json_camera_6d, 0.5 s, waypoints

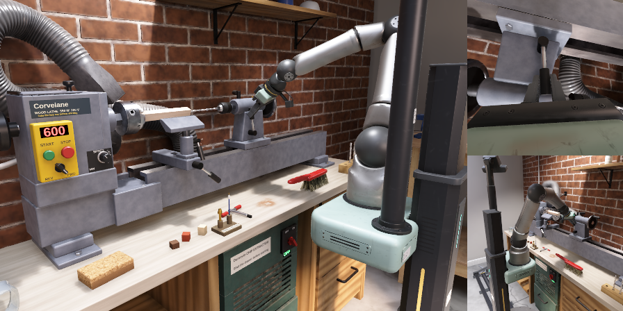R 72 -167 1312, -52 58 63, -52 37 -77, 18. Base. Camera 451, -1 -97 -23
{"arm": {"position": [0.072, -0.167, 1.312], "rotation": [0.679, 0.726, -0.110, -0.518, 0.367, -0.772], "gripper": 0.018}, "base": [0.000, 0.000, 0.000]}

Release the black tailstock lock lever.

{"arm": {"position": [0.081, -0.170, 1.321], "rotation": [0.595, 0.785, -0.174, -0.531, 0.221, -0.818], "gripper": 0.000}, "base": [0.000, 0.000, 0.000]}
